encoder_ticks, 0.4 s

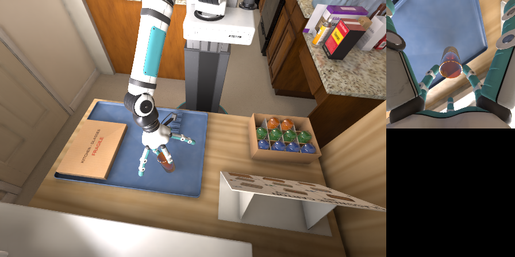R joints 15 56 82 26 39 -39, 695 -93 919, 16 24 -96, 98 5 18, 158, tips 0 -118 127, 111 -36 129, 20 30 154, -69 95 129, -33 -10 153. Torso joints 806. Base. Camera 986 47 1552, -56 -6 -83, -14 99 2
2215,2688,2982,2346,2493,1605,158,0,-118,127,111,-36,129,20,30,154,-69,95,129,-33,-10,153,806,0,0,2048

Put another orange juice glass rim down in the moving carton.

2215,2702,2979,2355,2483,1592,158,0,-118,127,111,-36,130,16,26,153,-69,95,129,-29,-7,152,806,0,0,2048
